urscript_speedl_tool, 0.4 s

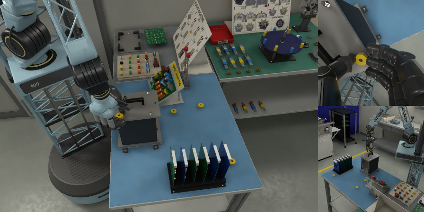R -194 701 559, 7 99 15, -44 17 -88, 21, tips 0 -45 177, 30 -2 169, 0 -1 168, -30 -2 169. Base. Camera 928, -3 75 66, 100 4 0

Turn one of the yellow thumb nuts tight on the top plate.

speedl(in_tool([-0.009, 0.000, 0.000, -0.01, 0.07, 0.35]), a=5)
rq_move(245)
set_thumb([0.000, 0.000, 0.000])
set_index([0.000, 0.000, 0.000])
set_middle([0.000, 0.000, 0.000])
set_ring([0.000, 0.000, 0.000])
set_base([0.000, 0.000, 0.000])
